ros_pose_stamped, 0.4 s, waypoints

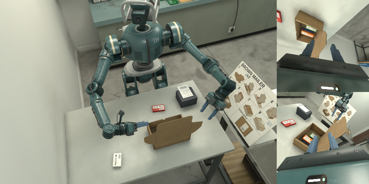R 578 -156 255, -15 93 -32, 62 34 70, 34. L 603 205 225, 17 -54 -82, 97 26 2, 54. Base. Camera 1217 -277 1284, -64 11 -76, 25 96 -8
right_pose: {position: {x: 0.5780, y: -0.1563, z: 0.2552}, orientation: {x: -0.229, y: -0.780, z: -0.526, w: 0.252}}
right_gripper: {position: 0.0342}
left_pose: {position: {x: 0.6027, y: 0.2049, z: 0.2253}, orientation: {x: 0.583, y: 0.756, z: -0.172, w: 0.242}}
left_gripper: {position: 0.0542}
base: {forward: 0.0000, left: 0.0000, turn_left: 0.000}

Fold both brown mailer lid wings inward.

right_pose: {position: {x: 0.6048, y: -0.1456, z: 0.2651}, orientation: {x: -0.400, y: -0.635, z: -0.524, w: 0.403}}
left_pose: {position: {x: 0.6028, y: 0.2050, z: 0.2250}, orientation: {x: 0.583, y: 0.756, z: -0.172, w: 0.242}}
base: {forward: 0.0002, left: 0.0001, turn_left: 0.001}
